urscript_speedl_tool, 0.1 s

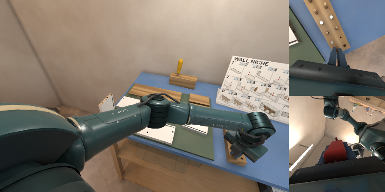R 481 250 98, -87 -26 43, -50 48 -73, 42. L 362 502 268, 18 98 11, 49 1 -87, 6. Base. Head 36 38. Camera 1353, 0 62 79, 100 0 0

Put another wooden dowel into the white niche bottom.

speedl(in_tool([0.000, 0.000, 0.000, 0.00, 0.00, 0.00]), a=5) # right
rq_move(181) # right
speedl(in_tool([-0.014, -0.070, -0.125, 0.00, 0.00, 0.00]), a=5) # left
rq_move(255) # left
set_base([0.000, 0.000, 0.00])
set_head([0.00, 0.00])
